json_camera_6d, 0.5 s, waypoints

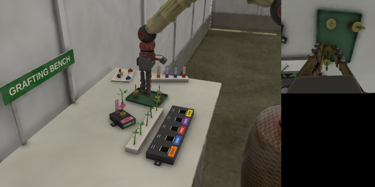R 33 -17 1293, 2 88 48, 37 -45 81, 25. Base. Camera 669, -1 -88 -48
{"arm": {"position": [0.033, -0.017, 1.293], "rotation": [-0.929, -0.165, 0.332, 0.371, -0.450, 0.813], "gripper": 0.025}, "base": [0.000, 0.000, 0.000]}

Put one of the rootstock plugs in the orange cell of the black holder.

{"arm": {"position": [0.042, -0.040, 1.189], "rotation": [-0.925, -0.171, 0.338, 0.379, -0.447, 0.810], "gripper": 0.024}, "base": [0.000, 0.000, 0.000]}
